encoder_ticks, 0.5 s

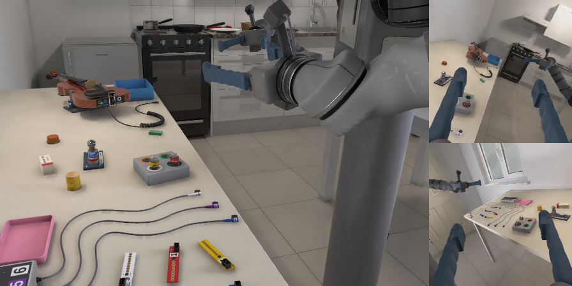R joints -12 34 29 124 -87 97 -78, 364 -246 282, 26 96 -7, 96 -26 -13, 124. L joints 78 115 -106 134 -3 50 -124, 333 289 314, 51 -86 -1, -84 -50 22, 111. Camera 297 943 420, 12 -92 -36, -99 -13 1
1916,2436,2379,3463,1057,3147,1157,124,2936,3359,839,3575,2011,2616,634,111

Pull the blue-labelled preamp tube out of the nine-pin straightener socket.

1916,2435,2380,3463,1057,3147,1157,124,2990,3020,789,3366,2059,2556,512,94
